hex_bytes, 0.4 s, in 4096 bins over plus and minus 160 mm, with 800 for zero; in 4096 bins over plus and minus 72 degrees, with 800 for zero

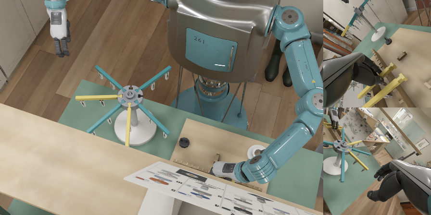R -345 1067 871, 0 100 0, -4 0 -100, 44, tips 15 17 124, 22 76 125, 4 76 125. L 171 1324 489, -2 100 -6, 94 -1 -35, 7, tips 15 -37 126, 22 -59 127, 3 -58 128. Base. Camera 1400, -2 86 51, 100 2 0

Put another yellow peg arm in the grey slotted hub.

8008008008008008008BC80080080080080080080080080080E7834907FA7FF79CFFF800800800800800800800800800800800800
